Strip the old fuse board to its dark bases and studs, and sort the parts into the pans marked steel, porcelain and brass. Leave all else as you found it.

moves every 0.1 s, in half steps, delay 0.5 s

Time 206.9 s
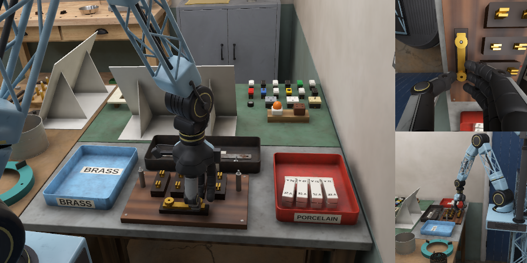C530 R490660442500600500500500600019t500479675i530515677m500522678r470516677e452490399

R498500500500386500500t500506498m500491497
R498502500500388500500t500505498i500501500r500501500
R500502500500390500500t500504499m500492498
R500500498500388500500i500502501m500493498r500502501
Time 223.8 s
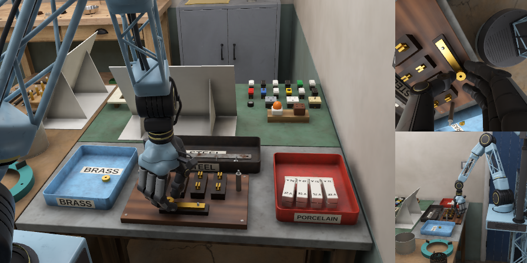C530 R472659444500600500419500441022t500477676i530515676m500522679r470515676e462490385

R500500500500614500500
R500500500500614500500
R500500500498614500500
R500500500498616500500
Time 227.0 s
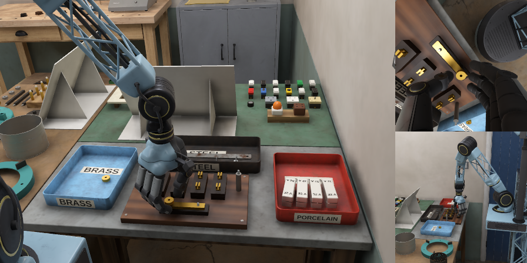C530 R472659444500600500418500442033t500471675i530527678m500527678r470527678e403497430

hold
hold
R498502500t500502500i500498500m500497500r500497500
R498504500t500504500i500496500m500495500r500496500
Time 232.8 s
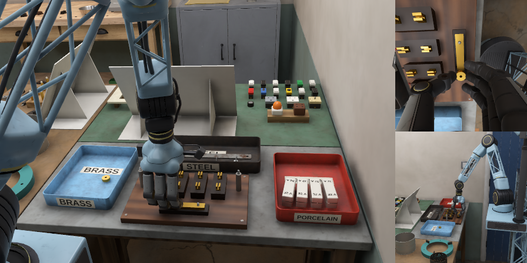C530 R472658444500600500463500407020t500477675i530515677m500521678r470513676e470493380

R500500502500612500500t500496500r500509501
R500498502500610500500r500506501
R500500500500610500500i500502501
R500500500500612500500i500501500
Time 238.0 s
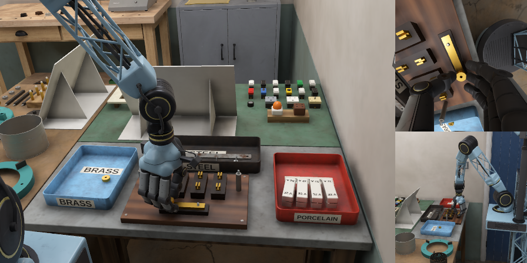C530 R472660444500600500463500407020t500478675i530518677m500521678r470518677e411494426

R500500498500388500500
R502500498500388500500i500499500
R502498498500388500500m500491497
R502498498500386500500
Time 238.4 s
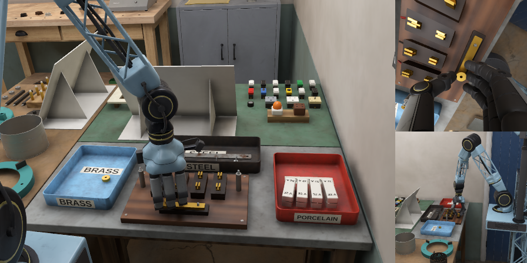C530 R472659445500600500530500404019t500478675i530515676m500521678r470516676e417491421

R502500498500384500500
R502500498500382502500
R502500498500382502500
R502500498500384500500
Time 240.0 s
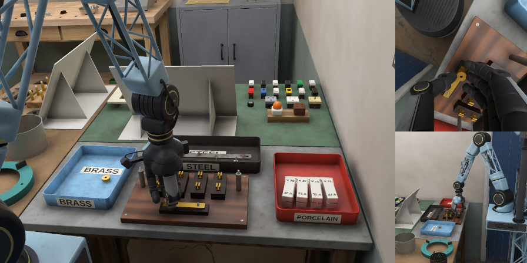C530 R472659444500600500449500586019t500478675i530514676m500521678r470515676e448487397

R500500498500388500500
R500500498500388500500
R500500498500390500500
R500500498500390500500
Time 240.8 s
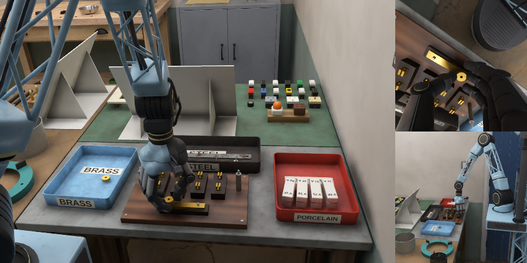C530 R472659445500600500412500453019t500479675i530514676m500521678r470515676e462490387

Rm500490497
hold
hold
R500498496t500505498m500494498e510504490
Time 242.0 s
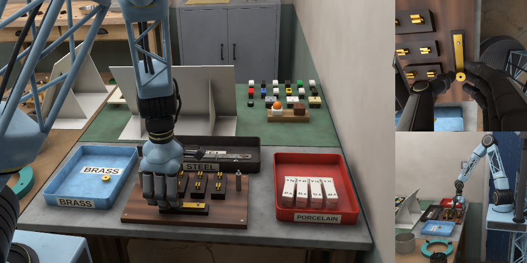C530 R472659444500600500458500409022t500476676i530515676m500521679r470515676e471493379

R500498502500612500500t500497500i500507501r500507501
R500498502500612500500i500504501r500504501
R500500500500610500500r500503501
R500500500500610500500
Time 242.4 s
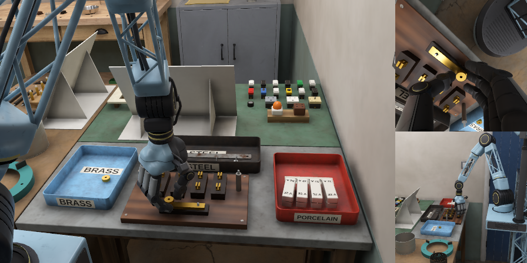C530 R472659444500600500406500467028t500473675i530519677m500525679r470520676e462490386

R498500500500614500500i500501500
R498500500500616500500
R500500500500616500500
R500500500500616500500
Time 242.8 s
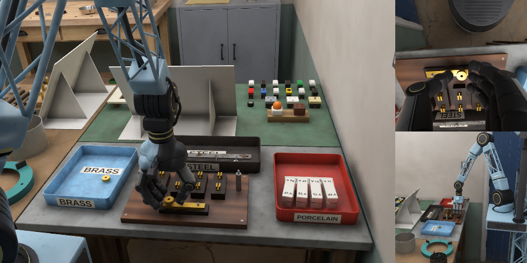C530 R472659444500600500406500535034t500470675i530526678m500527679r470526677e456488390

R500500500500616500500
R500500500500616500500
R500500500500616500500
R500500500500616500500
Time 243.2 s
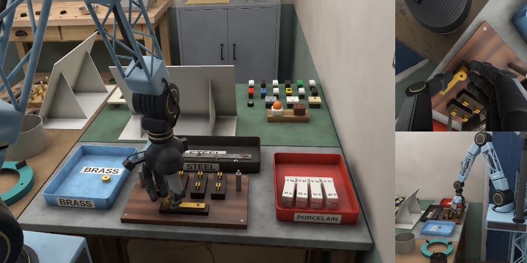C530 R472659444500600500461500592034t500470675i530527678m500527679r470527678e448487396

R500500500500616500500
R500500500500616500500
R500500500500616500500
R500500500500616500500
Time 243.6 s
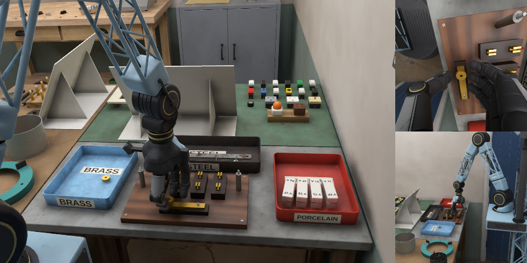C530 R472659444500600500550500586034t500470675i530527678m500527679r470527678e440486402

R500500500498616500500
R498500500498614500500
R498500500500612500500
R500500498500610500500
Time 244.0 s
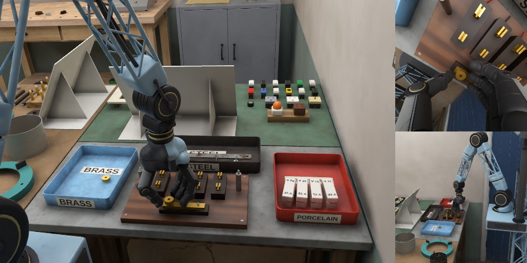C530 R472659444500600500598500521034t500470675i530527678m500527679r470527678e433487407

R500500498500610500500
R500500500500612500500
R498500500500612500500
R500500500498610500500
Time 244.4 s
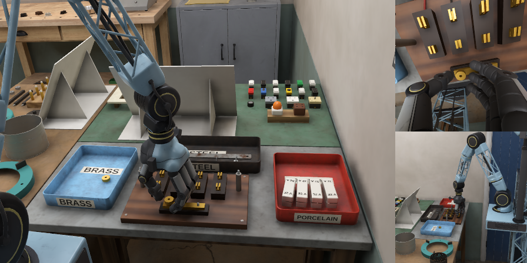C530 R472659444500600500582500443034t500470675i530527678m500527679r470527678e425488413

R500502500498610500500
R500500502498610500500
R500500500500608500500
R498500500500606500500
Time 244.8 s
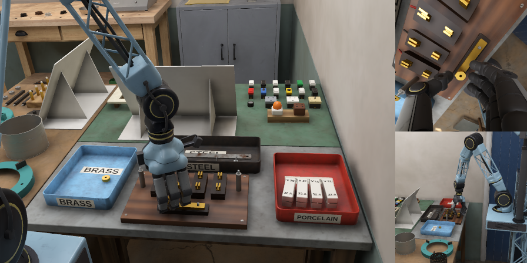C530 R472658444500600500517500402034t500470675i530527678m500527679r470527678e418490419

R498504500498606500500
R500504500498602500500
R500502502500568500500
R500500500500530500500
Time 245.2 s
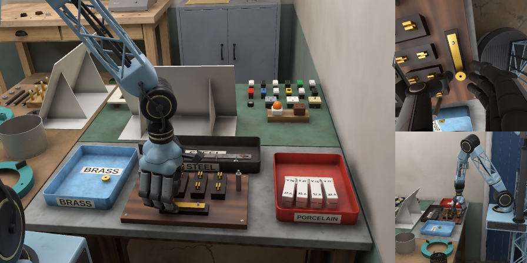C530 R472658444499600500443500418034t500470675i530527678m500527679r470527678e409494426

hold
hold
hold
R502502498t500502500i500497500m500495499r500497500
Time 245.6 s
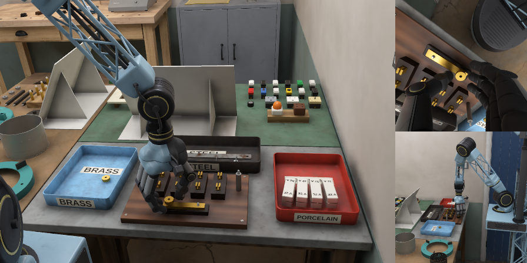C530 R472659445500600500405500470034t500470675i530527678m500527679r470527678e400500433

R502504500t500506500i500496500m500494499r500496500e494506508
Rt500504500i500496500r500496500e492508508
Rt500504500i500496500m500495500r500496500
Rt500504500i500496500m500496500r500496500
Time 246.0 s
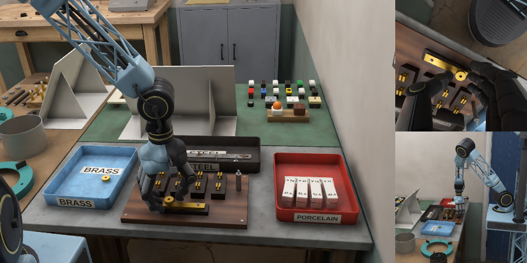C530 R472659444500600500404500473034t500470675i530527678m500527679r470527678e400500434

R500500500500492500500i500496500r500496500
R500500500500460500500t500504500i500497500m500501499
R500500500500422500500t500501500i500500499m500498500r500500499
R502500498500400500500t500505498i500499499m500496499r500499499
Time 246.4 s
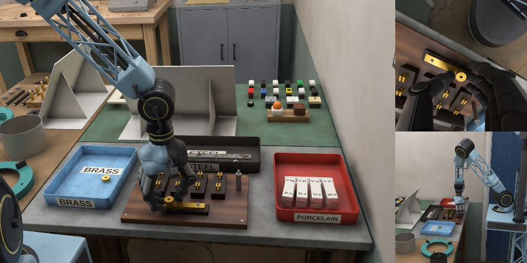C530 R472659445500600500404500472025t500474675i530523678m500522678r470523678e399501435

R500500498500394500500t500508497i500497499m500493498r500497499
R500500500502394500500t500509496
R500498500502394500500t500509497i500496499m500493498r500496499
R500498498500392500500
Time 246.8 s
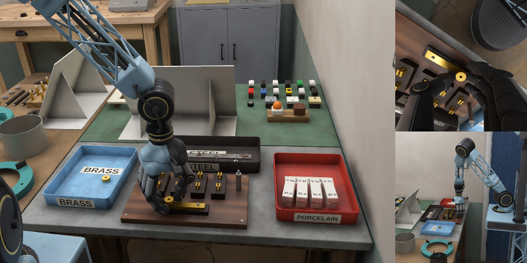C530 R472659444500600500410500456022t500476676i530519678m500522678r470519678e400500434

R498498498500390500500m500492498
R498498498500390500500
R500498498502390500500
R500498498500388500500t500509497
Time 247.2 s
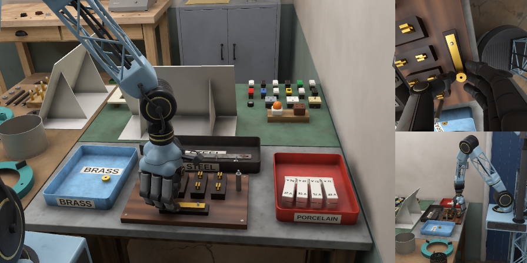C530 R472660444500600500473500404020t500478675i530517677m500521678r470517677e412494425

R500498498500388500500
R500500498500388500500
R502500498500388502500
R502500498500386502500r500499500
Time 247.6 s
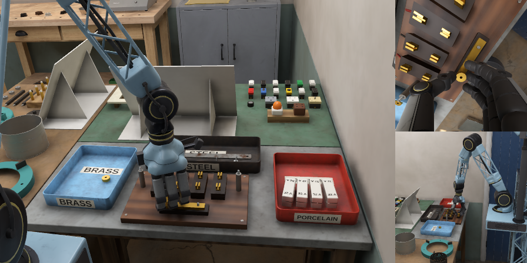C530 R472660445500600499540499408019t500478675i530515676m500521678r470515676e418491420

R502498498500384500500
R502498496500382500500
R502500498500382500500
R504500498500384502500i500499500m500491497
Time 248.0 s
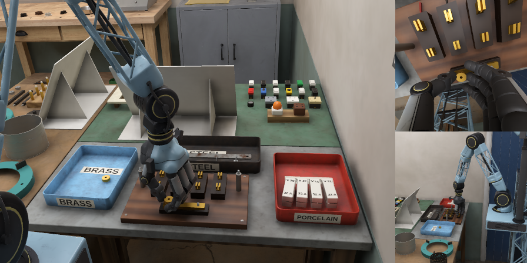C530 R472660445500600500597500474019t500478675i530515676m500521678r470515676e427488412

R504498498500384502500
R504500500500384500500
R502500500500382500500
R502500500500382500500
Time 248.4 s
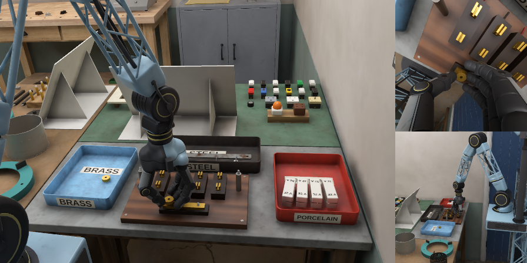C530 R472660445501600499589500545019t500478675i530515676m500521679r470514676e433488408

R502500500500384502500
R502500500500384500500
R502500500500382500500
R502500500500382500500
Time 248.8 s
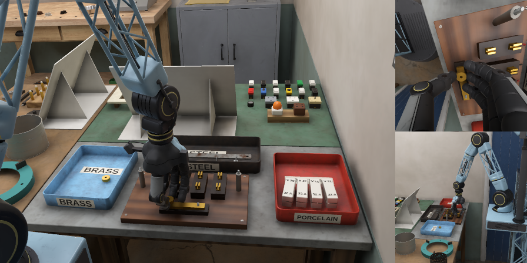C530 R471659445501600500517500598019t500478675i530514676m500521678r470514676e441487402

R502500500500384500500
R500500500500386500500
R500500500500386500500
R500500498500388500500
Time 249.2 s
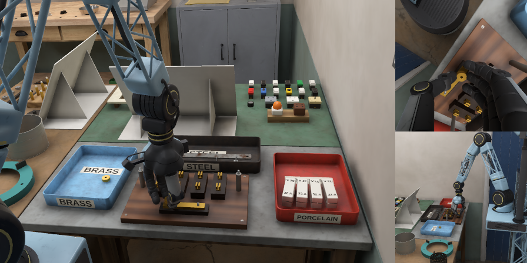C530 R472659444500600500439500579019t500479675i530514676m500521679r470514676e449487396

R500500498500388500500
R500500498500390500500
R500500500498390500500
R500500498500390500500
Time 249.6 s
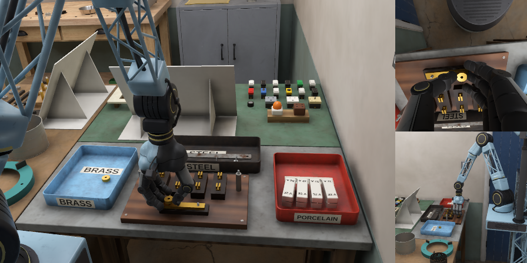C530 R472659445500600500400500509019t500479675i530514676m500522679r470514676e456489391

R500500498500390500500
R500500496500394500500e555522463
R500498498498428500500
R500494496500468500500e526512475
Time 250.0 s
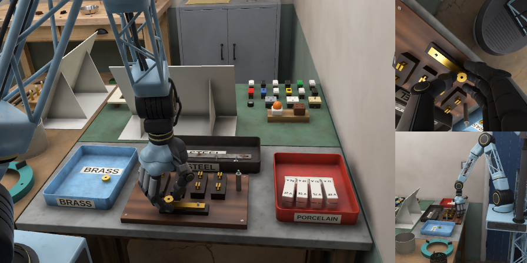C530 R472659445500600500423500436019t500479675i530514676m500522679r470514676e465491385

R500490498m500490497
R500488498e510504478
R500480500t500507498e511504472
R500472500m500489496
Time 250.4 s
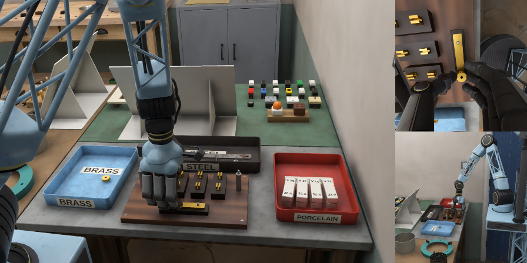C530 R472659445500600500482500402019t500479675i530514676m500521679r470514676e474495378

R500474498
hold
hold
hold
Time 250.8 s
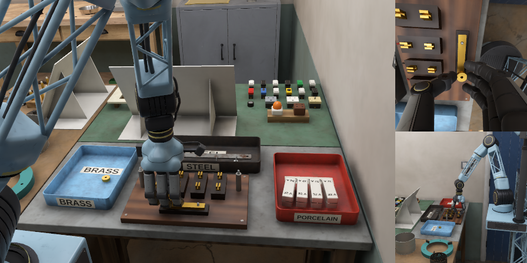C530 R472657444501600500485500401019t500479675i530514676m500522679r470514676e476496373

hold
R492474504e509502474
R480450512e517506456
R449450535e512506484
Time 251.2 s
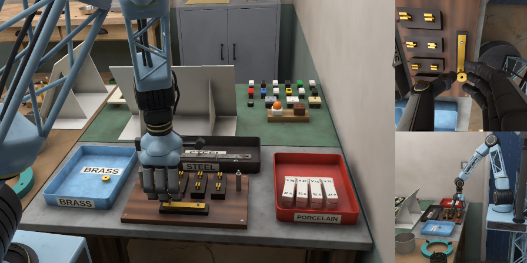C530 R472653444500600500485500401019t500479675i530514676m500522679r470514676e475494371

R415472558500502502500e503508536
R393490572e519524562
R393496568e525532574
R399500564500502500500e510526582
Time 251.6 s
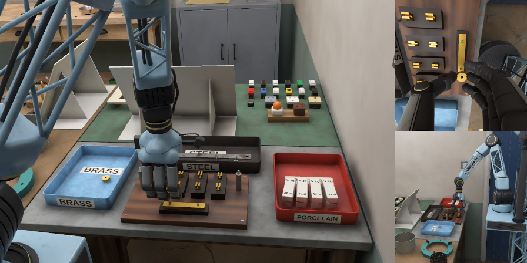C530 R470649445501600500485500401019t500479675i530514676m500522679r470514676e477495366

R399500566e486512588
R397500566
R401500564500502502500
R401500564
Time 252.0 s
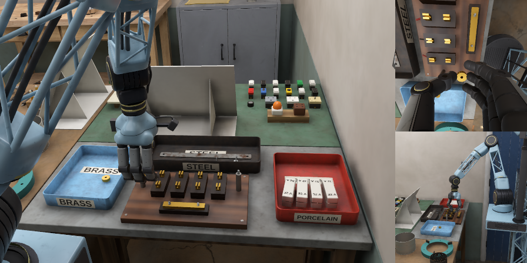C530 R451645457500600500484500401019t500479675i530514676m500522679r470514676e479498376

R399500566
R399502566502500502500
R405516562502502502500
R413534556
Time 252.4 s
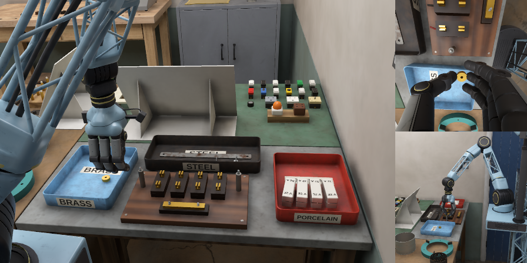C530 R434645469501600499483500402019t500479675i530514676m500522679r470514676e476500390

R441548539
R470552521e489534556
R494536504e499522528
R500516500e500508508
